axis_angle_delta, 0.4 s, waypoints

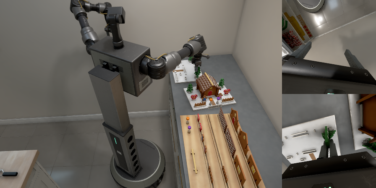R 653 -260 106, 0 0 -100, -79 -61 0, 6. L 440 455 334, 0 0 -100, 0 100 0, 110. Base. Camera -730 -821 1189, 55 49 -67, 59 -80 -10

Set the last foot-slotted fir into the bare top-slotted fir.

right position: 0.0 0.0 -1.0; gripper: 0.4
left position: 0.0 0.0 0.0
base: 0.0 0.0 0.0
